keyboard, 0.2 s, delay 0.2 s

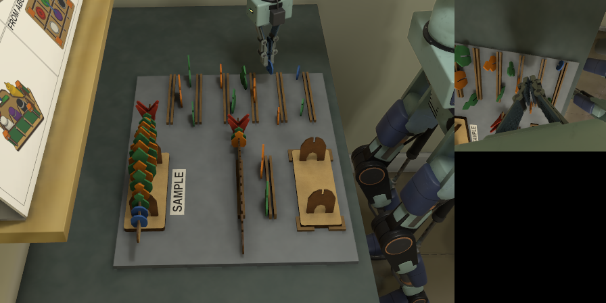R 93 987 1287, 0 100 0, 91 0 42, 3. Base. Camera 1097, -1 72 70, 100 1 0

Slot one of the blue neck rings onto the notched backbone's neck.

> a8 r8 s45 q6 x3
